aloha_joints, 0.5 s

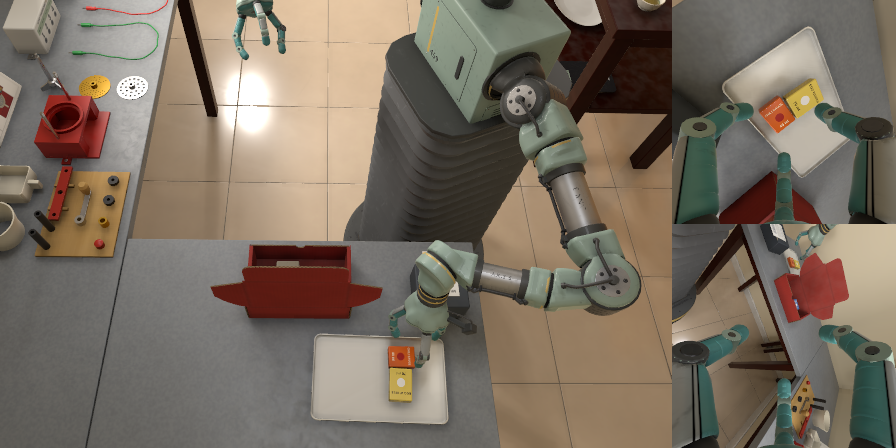R joints 29 65 -16 103 153 -92 24, 433 -278 274, 11 87 -47, 87 14 48, 89, tips 0 -53 147, 45 26 147, -45 26 147. L joints 39 81 -55 124 87 -102 -40, 375 486 108, 19 29 -94, 40 85 35, 78, tips 0 47 147, 41 -24 147, -41 -23 146. Torso joints 488. Base. Camera 697 699 1236, -21 -42 -88, -92 39 4
[0.687, 1.421, -0.967, 2.157, 1.513, -1.772, -0.705, 0.55, 0.000, 0.047, 0.147, 0.041, -0.024, 0.147, -0.041, -0.023, 0.146, 0.506, 1.143, -0.281, 1.791, 2.668, -1.603, 0.422, 0.62, 0.000, -0.053, 0.147, 0.045, 0.026, 0.147, -0.045, 0.026, 0.147, 0.488, 0.000, 0.000, 0.000]

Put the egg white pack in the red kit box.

[0.710, 1.323, -0.943, 1.836, 1.427, -1.714, -0.975, 0.55, 0.000, 0.047, 0.147, 0.041, -0.024, 0.147, -0.041, -0.024, 0.147, 0.503, 1.145, -0.278, 1.794, 2.668, -1.601, 0.421, 0.63, 0.000, -0.052, 0.147, 0.045, 0.027, 0.147, -0.045, 0.027, 0.147, 0.487, 0.000, 0.000, 0.000]
